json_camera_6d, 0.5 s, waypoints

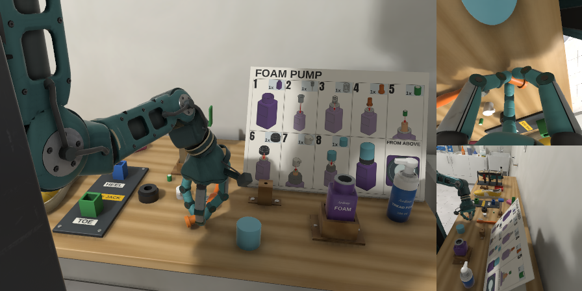R -32 143 741, -7 91 41, -93 9 -37, 8, tips 0 -4 150, 12 7 152, -17 10 152. Base. Camera 482, -1 -90 -44
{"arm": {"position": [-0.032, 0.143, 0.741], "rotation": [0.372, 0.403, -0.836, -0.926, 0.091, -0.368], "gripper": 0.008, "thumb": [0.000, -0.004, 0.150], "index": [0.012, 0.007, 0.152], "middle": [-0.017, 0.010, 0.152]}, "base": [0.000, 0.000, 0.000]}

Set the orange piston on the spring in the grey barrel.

{"arm": {"position": [-0.034, 0.125, 0.739], "rotation": [0.322, 0.389, -0.863, -0.898, 0.414, -0.148], "gripper": 0.000, "thumb": [0.000, 0.000, 0.147], "index": [-0.001, -0.001, 0.144], "middle": [-0.004, 0.002, 0.145]}, "base": [0.000, 0.000, 0.000]}
